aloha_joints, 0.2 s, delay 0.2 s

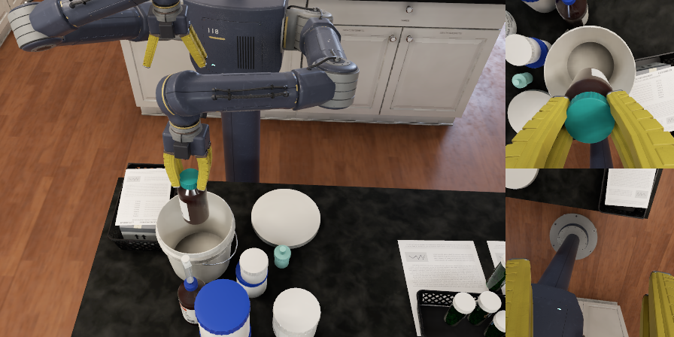R joints 116 28 -64 119 -103 139 -138, 351 -101 421, 0 0 -100, 14 -99 0, 110. L joints 110 12 -89 77 -120 118 -154, 646 -3 320, 14 0 -99, 0 -100 0, 37. Camera 1308 242 1188, -64 -10 -77, -15 99 0
[1.914, 0.206, -1.545, 1.350, -2.089, 2.067, -2.685, 0.33, 2.017, 0.483, -1.122, 2.072, -1.802, 2.428, -2.406, 1.00]

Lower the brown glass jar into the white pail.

[1.769, 0.234, -1.543, 1.453, -2.168, 1.979, -2.572, 0.25, 2.017, 0.483, -1.122, 2.073, -1.801, 2.428, -2.406, 1.00]
